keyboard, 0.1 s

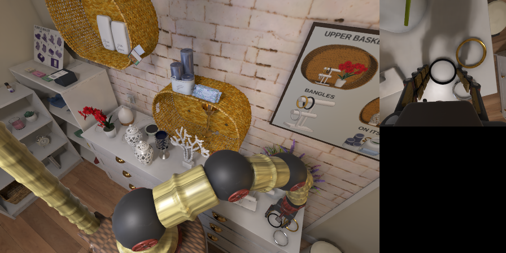R 493 1095 356, 0 100 0, 70 0 -71, 77. Base. Camera 1113, 0 70 71, 100 0 0

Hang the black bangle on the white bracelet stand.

> d1 x3
